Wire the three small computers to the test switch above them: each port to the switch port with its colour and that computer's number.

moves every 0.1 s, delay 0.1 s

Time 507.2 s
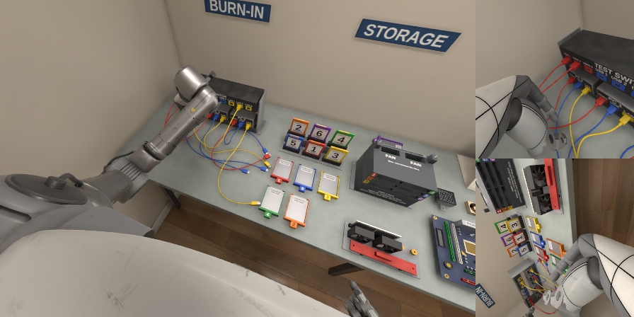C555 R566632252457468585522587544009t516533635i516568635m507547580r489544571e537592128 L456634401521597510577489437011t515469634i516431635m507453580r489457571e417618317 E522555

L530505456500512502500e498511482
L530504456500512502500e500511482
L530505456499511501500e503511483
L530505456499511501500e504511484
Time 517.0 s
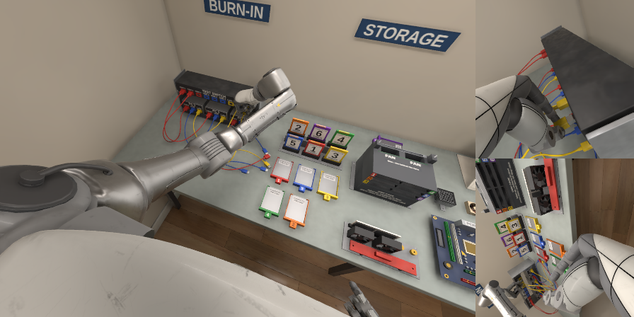C555 R565632252457468585522587544009t516533635i516568635m507547580r489544571e536592128 L505642415503599514595502468000t517459633i517435636m507451568r489453560e476605329 E522555

L501499503t503475489i507537482m500499498
L501499504t503476490i507536483m500500499
L501499505t504470486i508540479m500500501
L502500506t506463480i510544474r500500501
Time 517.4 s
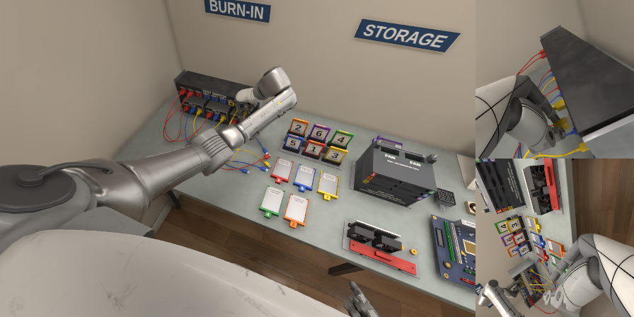C555 R566632252457468585522587544009t516533635i516568635m507547580r489544571e536592129 L506642416503599514595501468001t517461633i517436636m507451566r489453559e478603330 E522555

L503501507t507457476i511547470
L503501508t507453470i512551464
L502500507t508450466i514554458
L502499506t507453467i514556457
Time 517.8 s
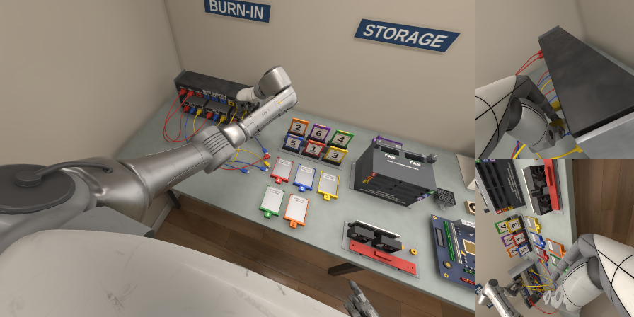C555 R566632252457468585522587544009t516533635i516568635m507547580r489544571e536592128 L506643418503599514595501468000t518456632i516432637m507451567r489453560e479601331 E522555

L501499505t505462475i516563453
L500500504t505467476i516566457
Lt504469477
Lt504469477
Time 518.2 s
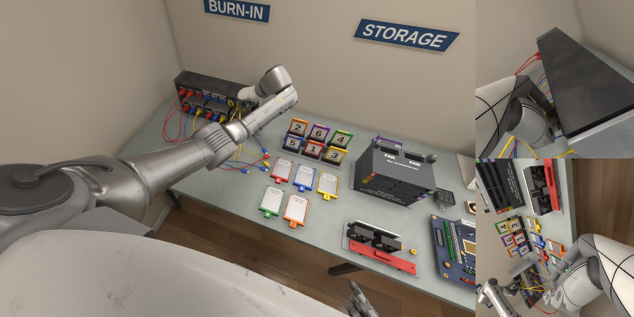C555 R565632252457468585522587544009t516533635i516568635m507547580r489544571e536592129 L507643420503599514595501468000t520444626i515423637m507451567r489453560e480599332 E522555

Lt504470477
Lt504470478
Lt504470478
Lt504470478
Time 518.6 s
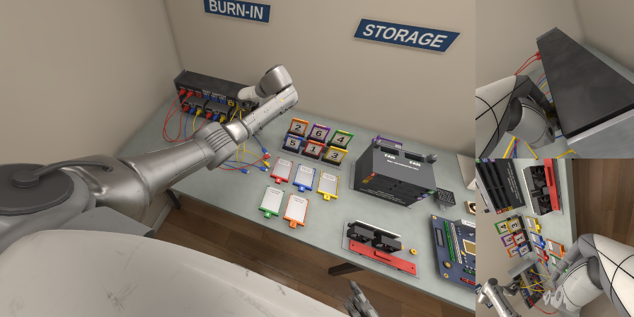C555 R566632252457468585522587544009t516533635i516568635m507547580r489544571e536592129 L508643420503599514595501468000t520443626i515423637m507451567r489453560e480599332 E522555

Lt504470477
Lt504470477
Lt504470478
Lt504470478
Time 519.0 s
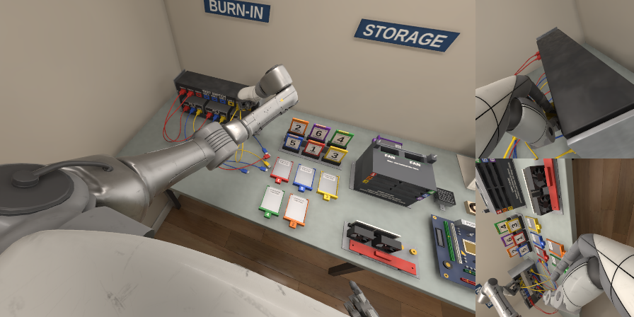C555 R566632252457468585522587544009t516533635i516568635m507547580r489544571e536592129 L508643420503599514595501468000t520443626i515423637m507451567r489453560e480599332 E522555

Lt504470478
Lt504470478
Lt504470477
Lt504470477
Lt504470477
Lt504470478
Lt504470478
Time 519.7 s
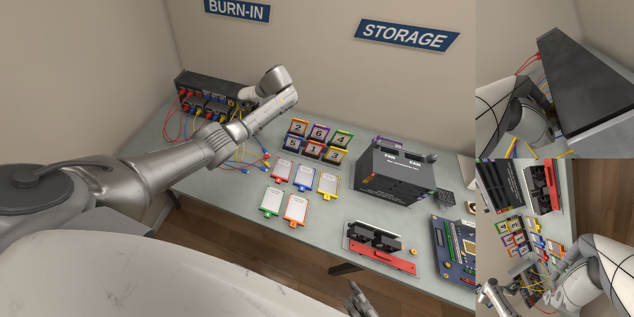C555 R565632252457468585522587544009t516533635i516568635m507547580r489544571e536592129 L508643420503599514595501468000t520444626i515423637m507451567r489453560e480599332 E522555

Lt504470477
Lt504470477
Lt504470477
Lt504470477
Lt504470477
Lt504470477
Lt504470477
Lt504470477
Lt504470477
Lt504470477
Lt504470477
Lt504470477
Lt504470477
Lt504470477
Lt504470477
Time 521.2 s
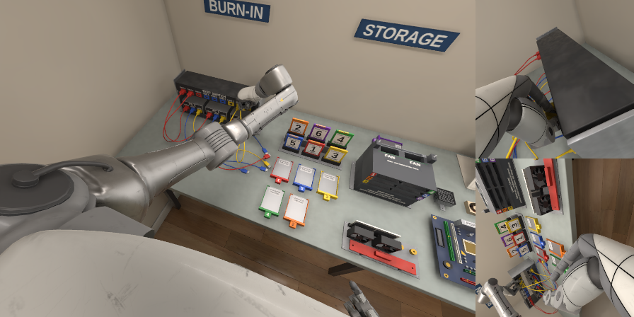C555 R565632252457468585522587544009t516533635i516568635m507547580r489544571e536592129 L508643420503599514595501468000t520444626i515423637m507451567r489453560e480599332 E522555

Lt504470477
Lt504470477
Lt504470477
Lt504470477
Lt504470477
Lt504470477
Lt504470477
Lt504470477
Lt504470477
Lt504470477
Lt504470477
Lt504470477
Lt504470477
Lt504470477
Lt504470477
Lt504470477
Lt504470477
Lt504470477
Lt504470477
Lt504470477
Lt504470477
Lt504470477
Lt504470477
Lt504470477
Lt504470477
Lt504470477
Lt504470477
Lt504470477
Lt504470477
L497500499t504470477
L497500495t504470477
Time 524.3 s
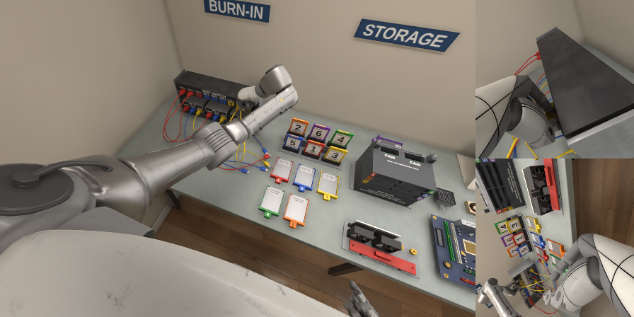C555 R565632252457468585522587544009t516533635i516568635m507547580r489544571e536592129 L508643420503599514595501468000t520444626i515423637m507451567r489453560e480599332 E522555

L496500489t504470478
L495500484t503471479
L495500478t503472479
L495501473t503473479
